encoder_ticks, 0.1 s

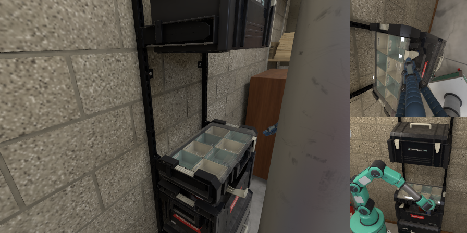R joints 40 -6 48 96 64 50 -92, 635 -245 1100, 58 41 -70, 21 -91 -36, 2. Torso joints 155. Camera -111 310 1525, 93 -10 -36, -13 -99 -4
2506,1982,2591,3136,2774,2620,1003,2,155

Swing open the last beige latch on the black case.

2491,1986,2594,3132,2783,2610,1005,0,155
